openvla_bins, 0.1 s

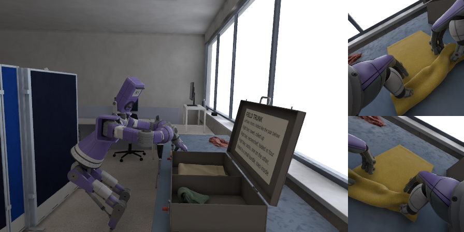R 40 306 1705, -23 93 29, 97 19 14, 40, tips 14 19 124, 21 74 125, 4 74 125, -13 75 122. L 24 289 1851, -10 99 -5, -99 -10 5, 38, tips 15 -20 124, 21 -73 125, 4 -74 125, -13 -74 122. Base. Camera 543, 3 -99 -12

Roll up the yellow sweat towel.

128 128 128 128 128 128 106 128 128 128 128 128 128 128 128 128 128 128 128 128 127 127 127 129 124 98 128 127 128 128 128 128 128 129 128 128 129 128 128 128 128
